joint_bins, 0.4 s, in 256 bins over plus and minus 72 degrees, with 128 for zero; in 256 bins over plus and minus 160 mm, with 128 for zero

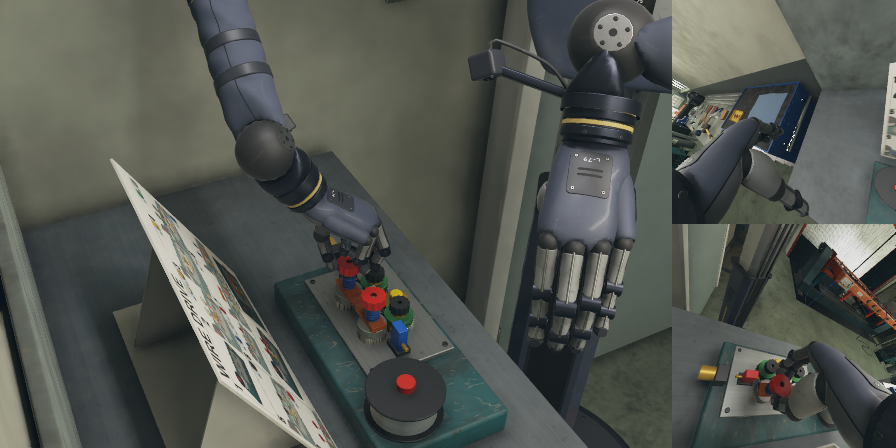R joints 34 85 -79 115 -68 49 80, 254 -324 1005, -1 0 -100, -29 96 0, 26, tips 15 26 124, 24 67 125, 6 67 125, -10 42 56, -22 42 51. L joints 94 7 -94 101 -124 89 -85, 503 -79 1239, 0 0 -100, -100 0 0, 96, tips 15 12 123, 21 -106 124, 4 -106 125, -13 -107 122, -28 -104 102. Torso joints 932. Camera 1074 -126 1739, -76 -20 -62, -26 97 0

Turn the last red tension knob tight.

124 134 126 132 133 110 137 31 128 128 128 128 128 128 128 128 128 128 128 128 128 128 128 128 128 128 128 128 128 128 255 128 128 128 128 128 128 128 128 128 128 128 128 128 128 128 128
